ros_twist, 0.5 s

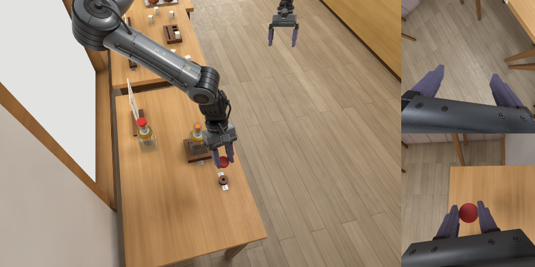R 425 -595 246, 36 -33 -87, -67 -74 0, 38. L 467 69 266, 23 -39 -89, -96 6 -28, 94. Base. Camera 485 -956 944, -21 51 -83, 92 39 1

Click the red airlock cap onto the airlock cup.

right_twist: {linear: {x: -0.177, y: 0.154, z: -0.001}, angular: {x: 0.00, y: 0.00, z: -0.02}}
right_gripper: {position: 0.028}
left_twist: {linear: {x: 0.000, y: 0.000, z: 0.000}, angular: {x: 0.00, y: 0.00, z: 0.00}}
left_gripper: {position: 0.094}
cmd_vel: {linear: {x: 0.000, y: 0.000}, angular: {z: 0.000}}
